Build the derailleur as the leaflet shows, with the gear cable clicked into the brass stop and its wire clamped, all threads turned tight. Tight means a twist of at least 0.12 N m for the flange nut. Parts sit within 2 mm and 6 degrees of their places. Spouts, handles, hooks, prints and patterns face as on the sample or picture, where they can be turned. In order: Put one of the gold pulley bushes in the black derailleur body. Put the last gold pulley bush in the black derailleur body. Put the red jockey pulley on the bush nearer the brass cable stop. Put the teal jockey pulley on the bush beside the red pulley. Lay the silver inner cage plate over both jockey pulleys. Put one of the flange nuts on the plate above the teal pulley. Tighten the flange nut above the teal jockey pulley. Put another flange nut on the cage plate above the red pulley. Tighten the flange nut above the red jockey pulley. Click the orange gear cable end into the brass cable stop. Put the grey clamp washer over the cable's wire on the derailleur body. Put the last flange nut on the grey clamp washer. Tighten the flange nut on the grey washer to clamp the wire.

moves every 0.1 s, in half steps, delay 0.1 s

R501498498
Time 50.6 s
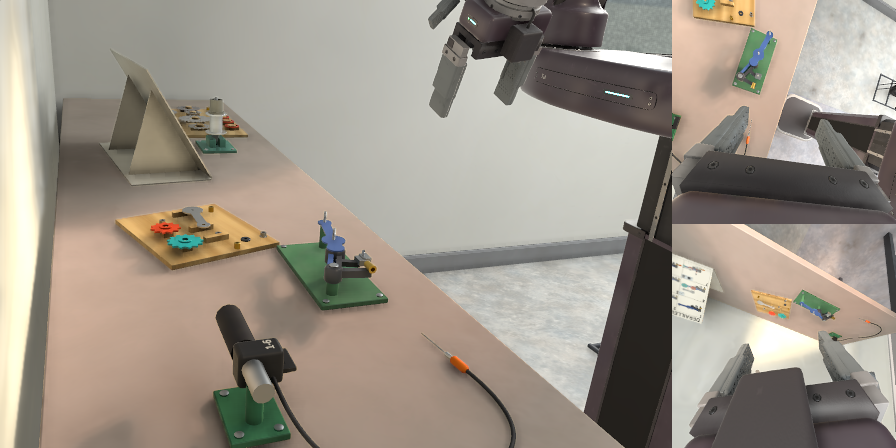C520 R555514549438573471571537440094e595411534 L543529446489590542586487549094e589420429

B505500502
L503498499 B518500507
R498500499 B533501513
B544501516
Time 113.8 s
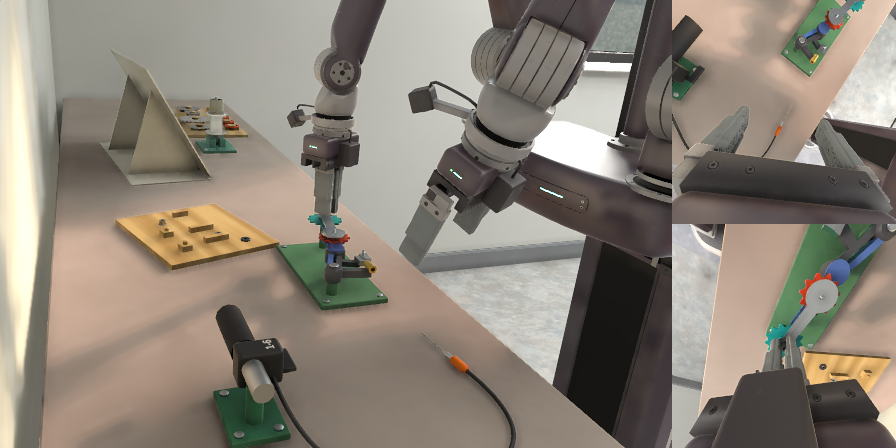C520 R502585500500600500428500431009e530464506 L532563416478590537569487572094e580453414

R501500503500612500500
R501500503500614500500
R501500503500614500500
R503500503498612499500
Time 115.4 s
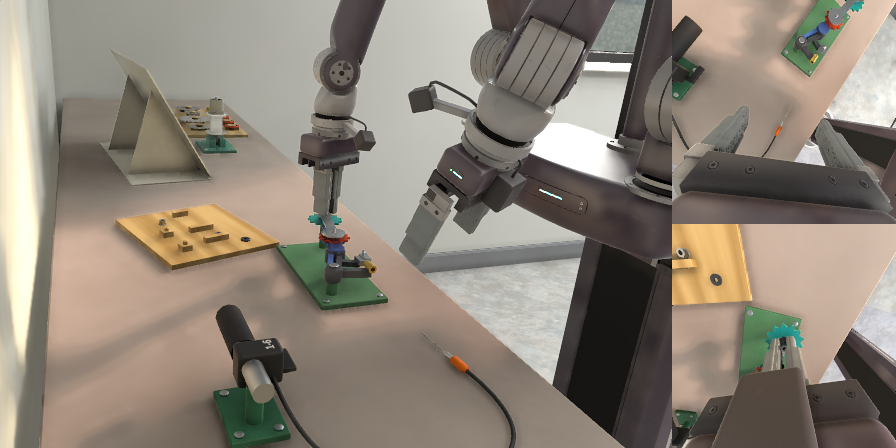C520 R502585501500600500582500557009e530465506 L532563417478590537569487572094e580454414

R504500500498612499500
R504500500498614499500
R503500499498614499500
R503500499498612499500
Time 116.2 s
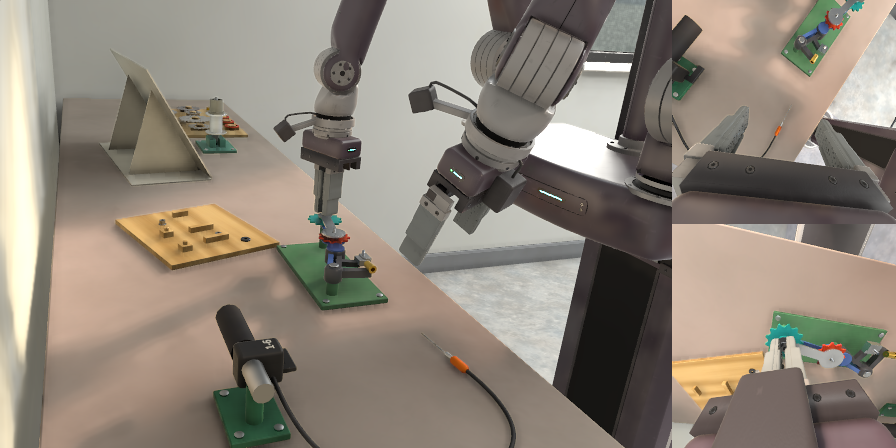C520 R502585501500600500553500415009e531465506 L532563417478590537569487572094e580454414

hold
R502500501500504500500
hold
hold
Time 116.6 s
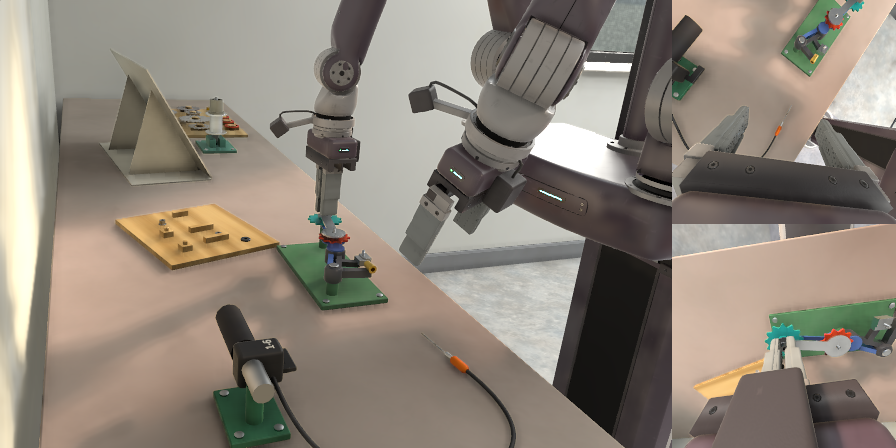C520 R502585501500600500542500409009e530465507 L532563416478590537569487572094e580454414

R502500501500500500510
R502500501500500500509
R500500500500492500500
R500498500500454500500
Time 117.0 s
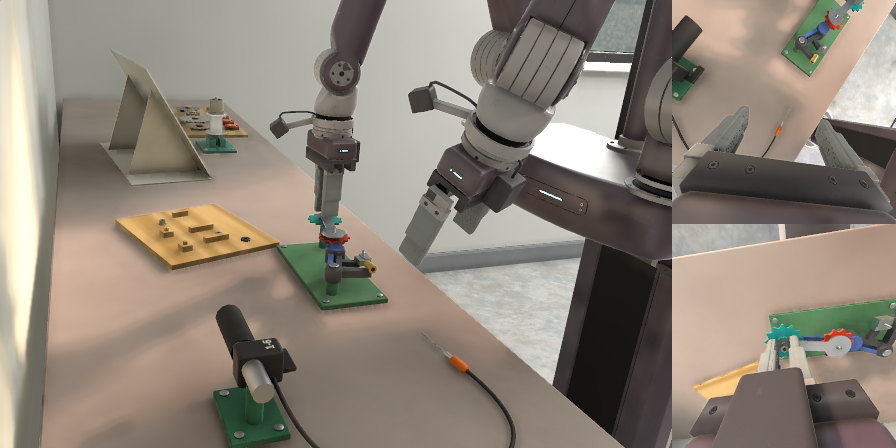C520 R502586501500600500544500410018e530465507 L532563416478590537569487572094e580454414

R502498501501414503500
R502498501501394503500
R502498501500390500500
R502498501500390500500
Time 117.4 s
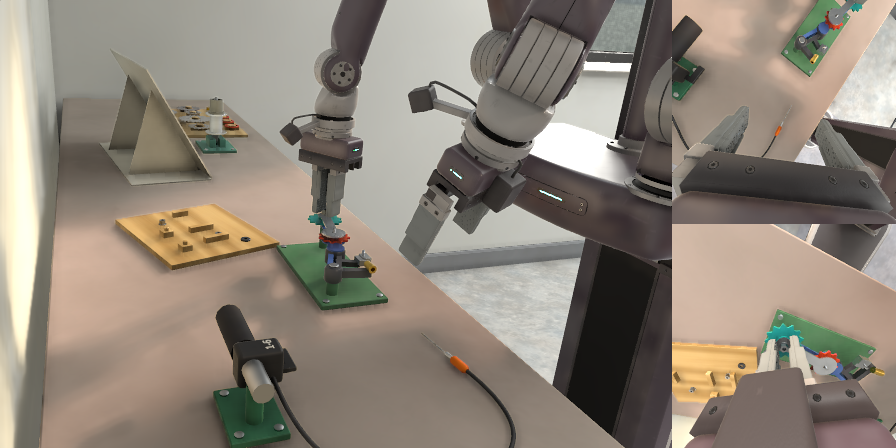C520 R502586501500600500591500460018e530465506 L532563416478590537569487572094e580454414

R502498501500390500500
R502498501500388500500
R502498501502390501500
R502498501502390501500
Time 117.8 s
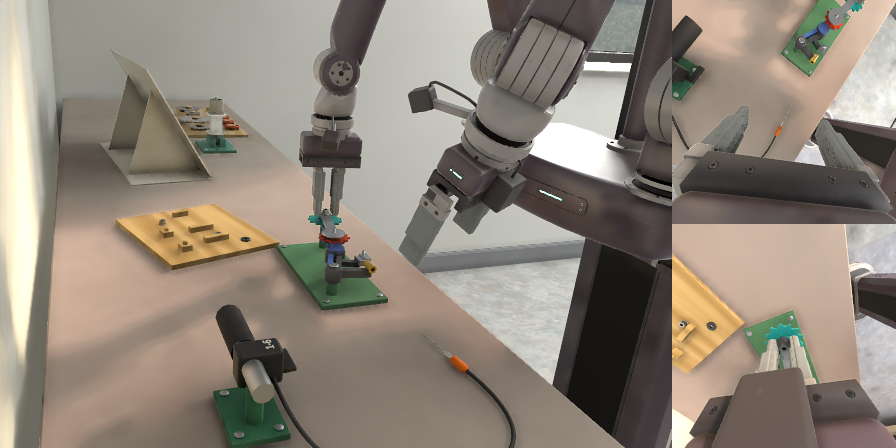C520 R502585501500600500592500538018e530465506 L532563416478590537569487572094e580454414

R503498499500390500500
R502498501500390500500
R502500501500390500500
R502498501500390500500
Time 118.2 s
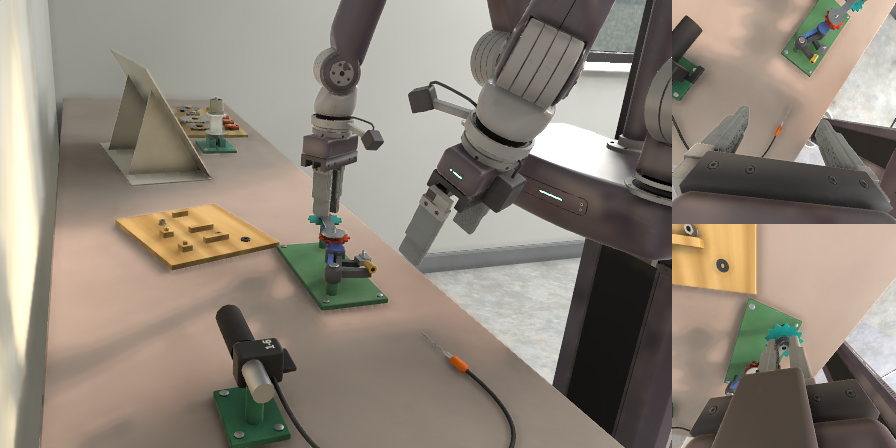C520 R502585501500600500537500593018e530465506 L532563416478590537569487572094e580454414

R502498501500390500500
R502498501501390503500
R502498501501390503500
R502498501502388501500
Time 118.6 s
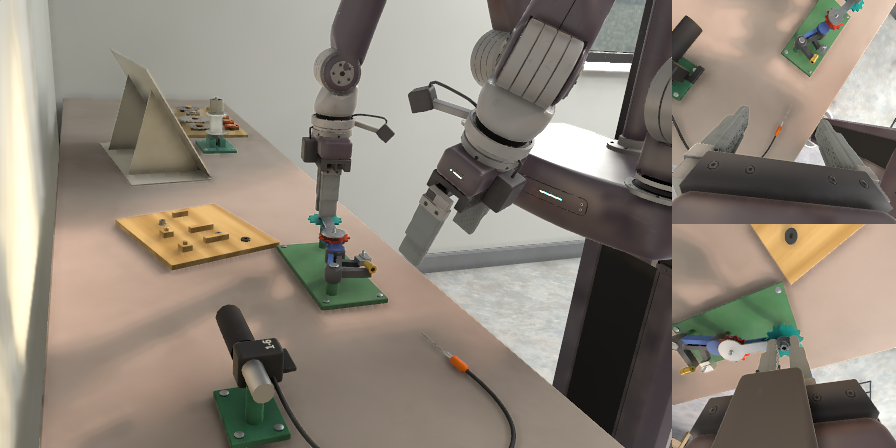C520 R502585501500600500459500591018e531465506 L532563416478590537569487572094e580454414

R502498501500390500500
R502500501500390500500
R502498501502390501500
R502498501502390501500
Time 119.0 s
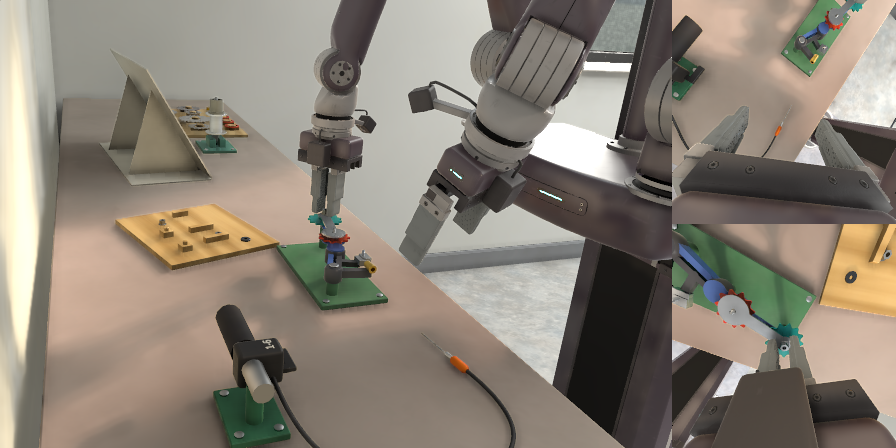C520 R502585501500600500406500533018e530465506 L532563416478590537569487572094e580454414

R502498501502390501500
R502498501500390500500
R502498501500390500500
R502498501499390502500
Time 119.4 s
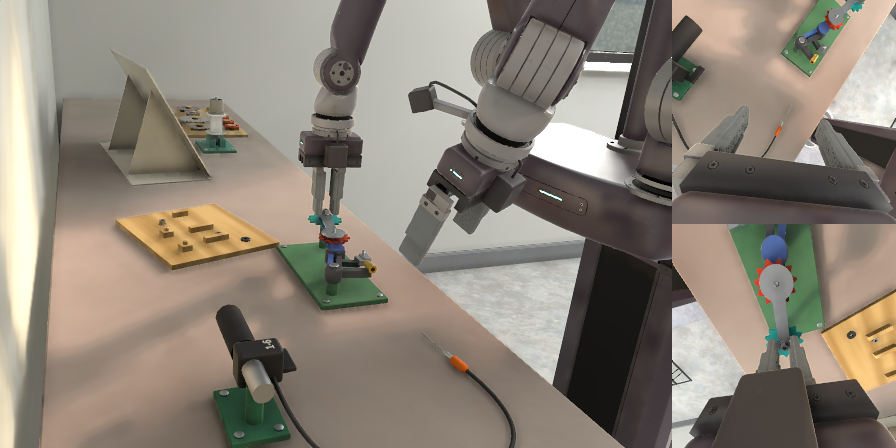C520 R502585501500600500411500455018e530465506 L532563416478590537569487572094e580454414

R502498501499396502500
R502498501502434501500
R502500501502474501500
hold
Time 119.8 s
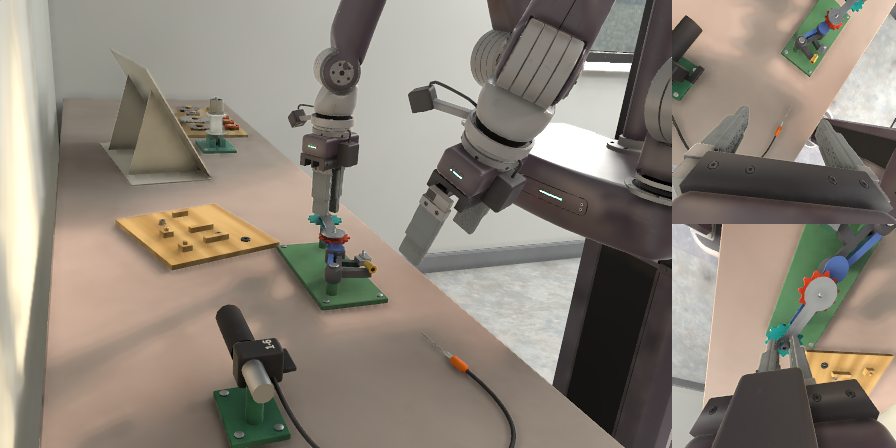C520 R502585501500600500443500418018e530465506 L532563416478590537569487572094e580454414

R502498501500500500482
hold
hold
hold
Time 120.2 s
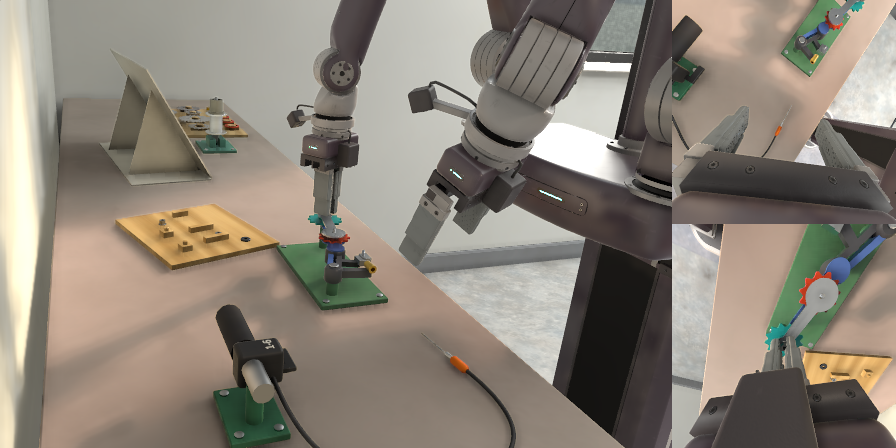C520 R502585501500600500443500418009e530465506 L532563416478590537569487572094e580454414

R504498501500508500500
R504498501498546499500
R504498501498586499500
R502498501500606500500
R502498501500610500500
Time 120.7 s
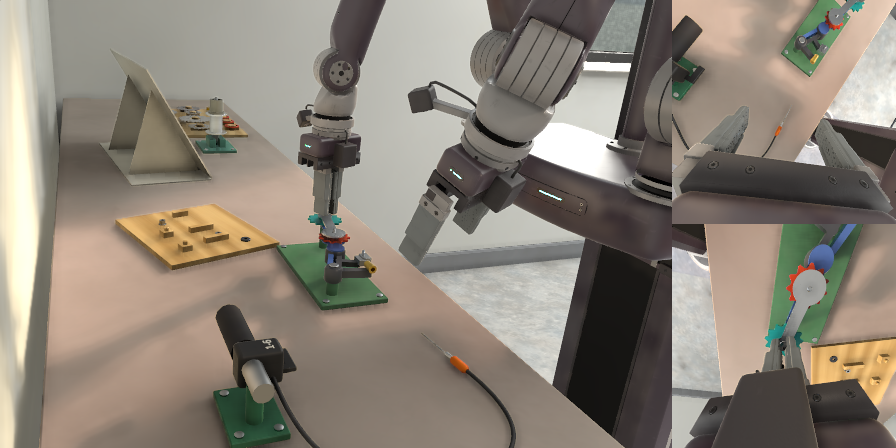C520 R502585501500600500415500448009e530465506 L532563416478590537569487572094e580454414

R502498501500610500500
R502498501498612499500
R502498501498612499500
R502498501500610500500
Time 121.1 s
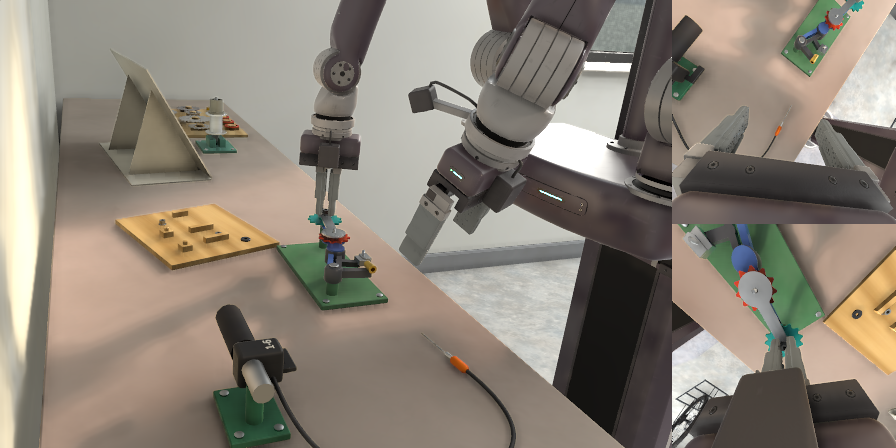C520 R502585501500600500403500525009e530465506 L532563416478590537569487572094e580454414

R502498501500610500500
R502498501500610500500
R502498501498610499500
R502498501498612499500
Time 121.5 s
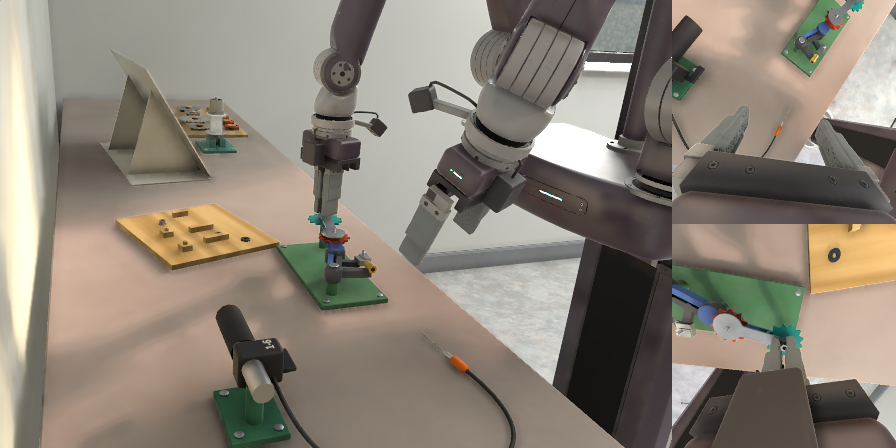C520 R502585501500600501451499587009e530465506 L532563416478590537569487572094e580454414

R502498501498612499500
R502498501500610500500
R502498501500610500500
R504498501500610500500
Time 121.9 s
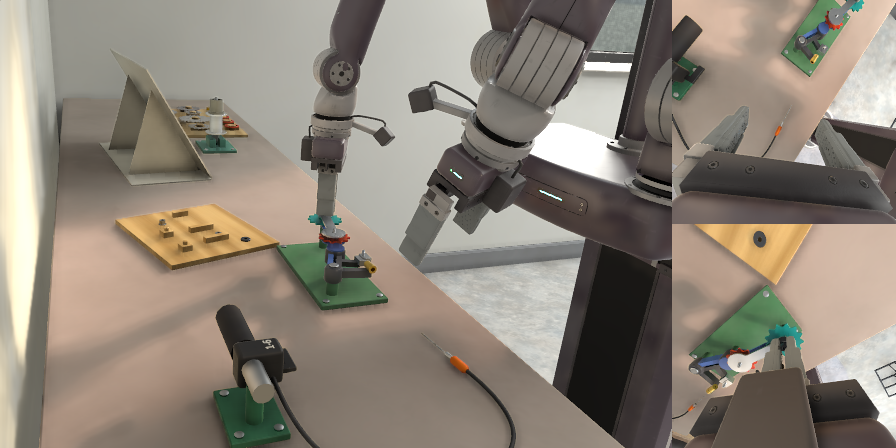C520 R502585501500600501529499596009e530465506 L532563416478590537569487572094e580454414

R504498501498610499500
R504498501498610499500
R504498501500612500500
R504498501500610500500
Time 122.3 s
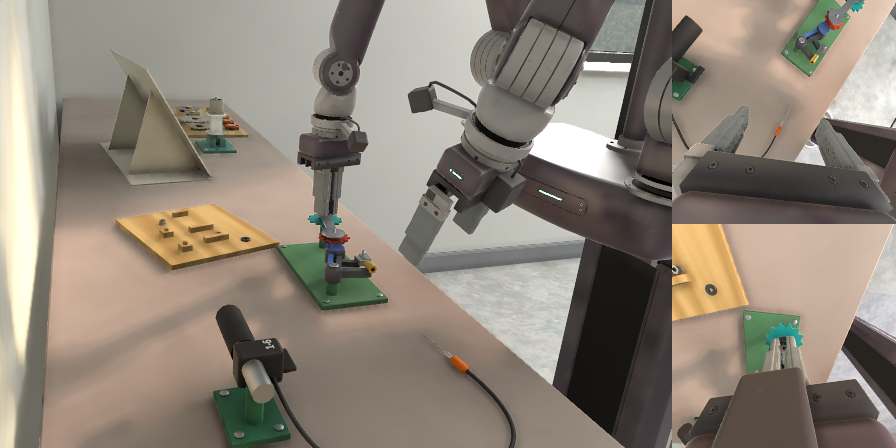C520 R502586501501600500589500545009e530465506 L532563416478590537569487572094e580454414

R504498501500610500500
R504498501500610500500
R504498501498610499500
R504498501498610499500
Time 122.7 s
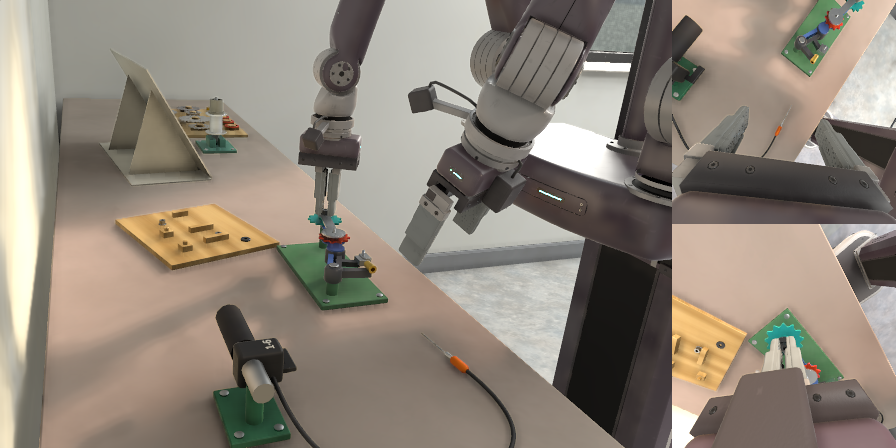C520 R502586501500600500595500467009e530465506 L532563416478590537569487572094e580454414

R504498501500610500500
R504498501500604500500
R504498501500566500500
R504498501501526498500
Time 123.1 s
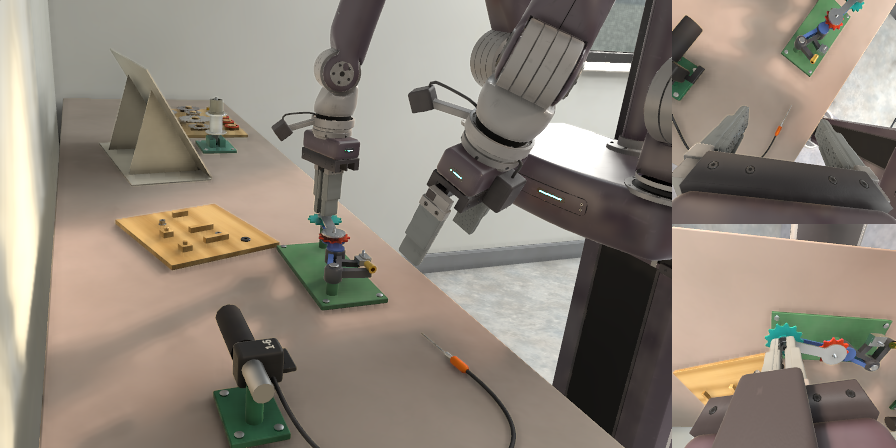C520 R502586501500600500547500412009e530464506 L532563416478590537569487572094e580454414

hold
hold
R504498501500498500510
R504498501500498500509
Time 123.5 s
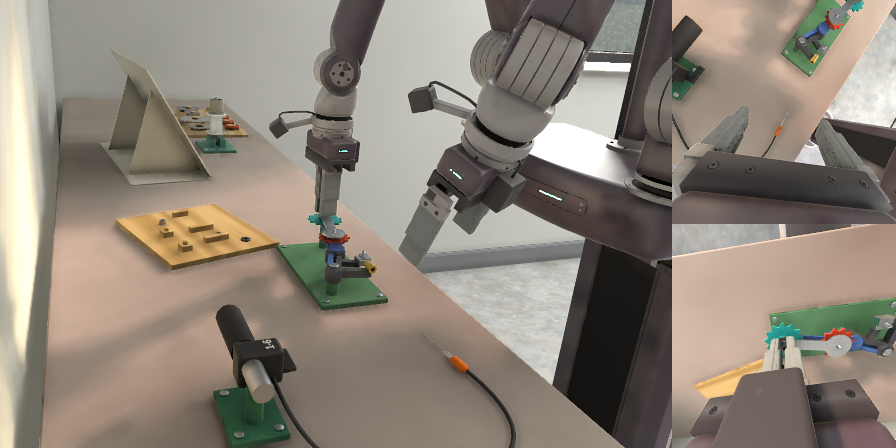C520 R502586501500600500542500409009e530464506 L532563416478590537569487572094e580454414

hold
hold
R500498500500492500500
R500498500500456500500
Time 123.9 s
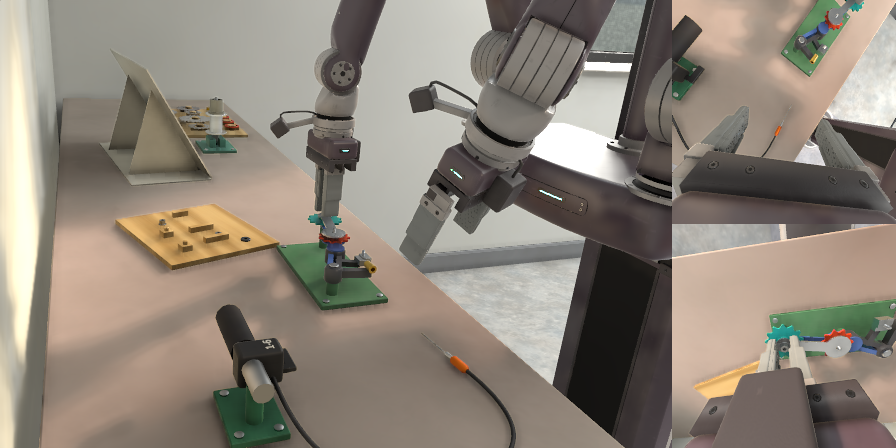C520 R502586501500600500543500410018e530464506 L532563417478590537569487572094e580454414

R502498501500414500500
R502498501500392500500
R502498501500390500500
R502500501499390502500
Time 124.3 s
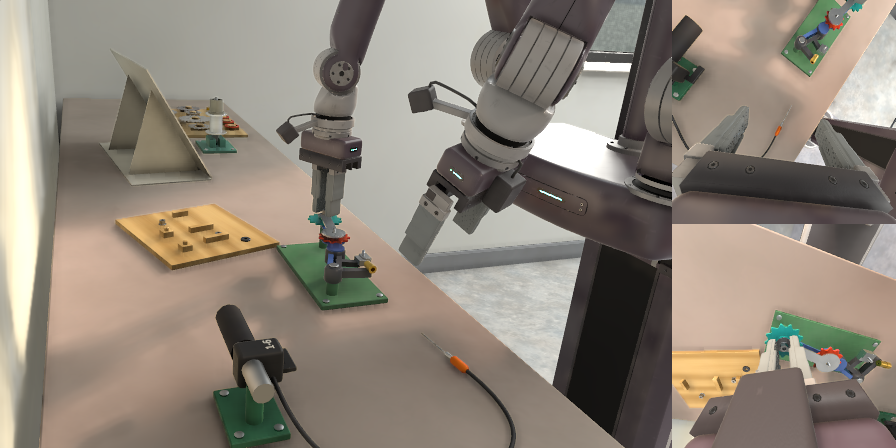C520 R502585501501600500587500451018e529464506 L532563416478590537569487572094e580454414

R502500501499388502500
R502498501502388501500
R502498501502390501500
R502498501500390500500
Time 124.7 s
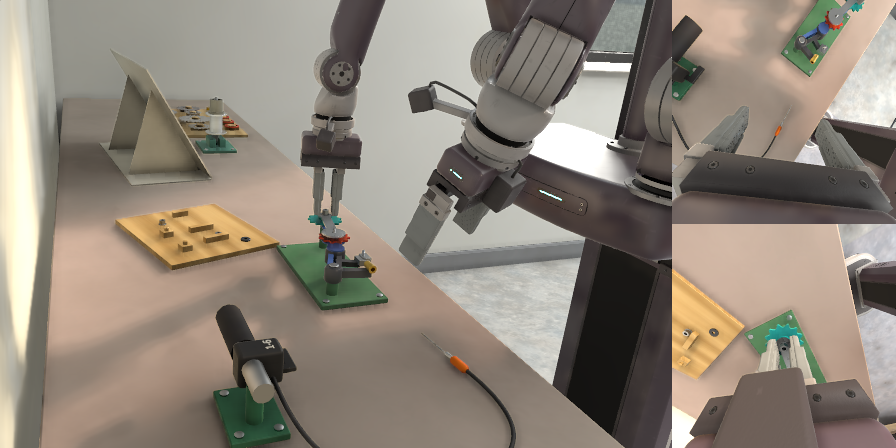C520 R502586501500600500596500528018e530465506 L532563416478590537569487572094e580454414

R502498501500390500500
R502498501500390500500
R502498501500388500500
R502498501502390501500
